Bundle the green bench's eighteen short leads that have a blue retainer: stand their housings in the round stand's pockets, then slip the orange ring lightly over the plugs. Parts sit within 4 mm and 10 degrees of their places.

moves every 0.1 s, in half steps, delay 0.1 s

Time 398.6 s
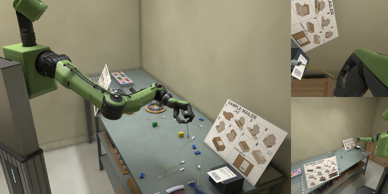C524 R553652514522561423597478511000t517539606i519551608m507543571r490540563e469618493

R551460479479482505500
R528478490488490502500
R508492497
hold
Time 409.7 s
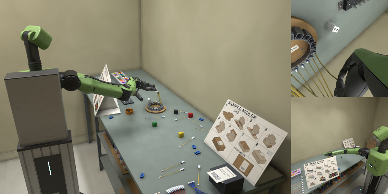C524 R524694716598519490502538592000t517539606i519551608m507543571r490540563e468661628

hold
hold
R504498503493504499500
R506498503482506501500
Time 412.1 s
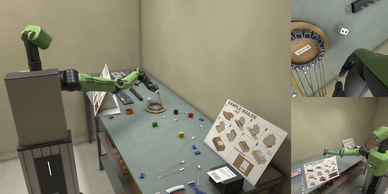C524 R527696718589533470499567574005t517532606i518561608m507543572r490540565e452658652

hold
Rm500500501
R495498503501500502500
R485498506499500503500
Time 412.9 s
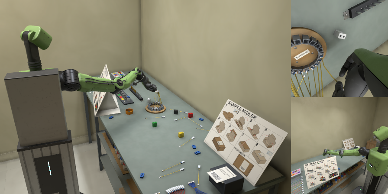C524 R523696720589535470498568574005t517532606i518562608m506543574r490540566e451659653

R485486531507492501500
R489474538512490501500
R492464541513490500500
R496458534512492498500
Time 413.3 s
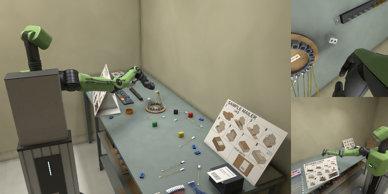C524 R520693727590538477493563577005t517532606i518562608m506543574r490540566e450658655

R500464521508494498500
R500480509
R501494502
hold
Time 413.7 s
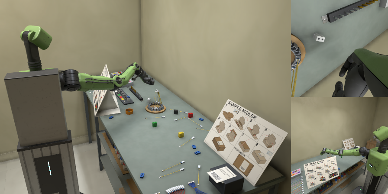C524 R519686732591538483490559580005t517532606i518562608m506543574r490540566e449656657

hold
B496500502
B486500508
B471500517
B457499525
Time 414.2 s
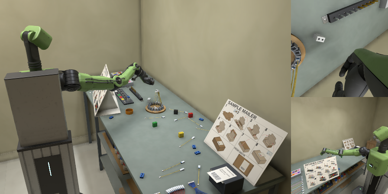C524 R519687732591538484490559580005t517532606i518562608m506543574r490540566e449656655

R499494494 B447499531
B442498534
R498500501 B441498534
B444498532
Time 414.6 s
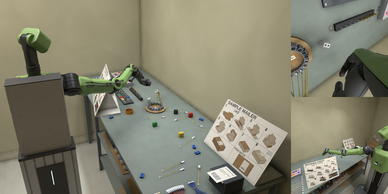C524 R512686725592538490484559579005t517532606i518562608m506543574r490540566e448656643

B451499527
B463499521
B477500513
R499504504
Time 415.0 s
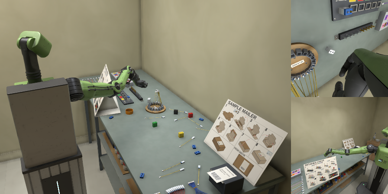C524 R504686716592538500476558578005t517532606i518562608m506543574r490540566e449656630

hold
hold
hold
hold
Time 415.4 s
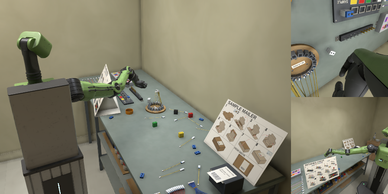C524 R504687716593538500476559577005t517532606i518562608m506543574r490540566e449656629

hold
hold
R502484499511508501500t500498500i499502500
R506466494522518503500t500497500i499503500
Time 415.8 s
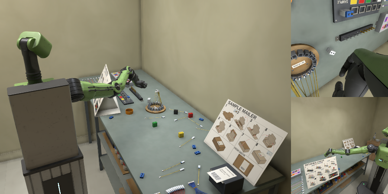C524 R504686715593538500476559577005t517532606i518562608m506543574r490540566e449656629

R515456481529526505500
R520456471533534506500
R527464458535538506500
R532472448533542504500
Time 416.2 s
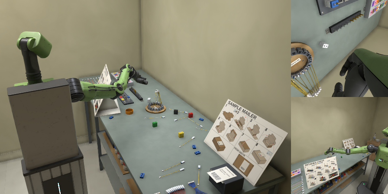C524 R506679713591541493486545588009t517530606i517565608m506543574r490540566e455656625

R538482440529546505500
R540490435527548506500
R542496434527550504500
R542500434524550503500
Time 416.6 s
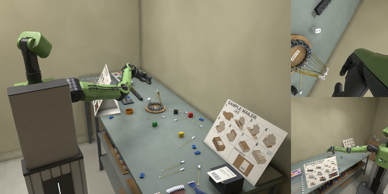C524 R514675699583549473520520596010t517529606i517565608m506543574r490540566e464655618

R542504434523550501500
R540504435523550499500
R539504437525550498500
R536506440527550498500
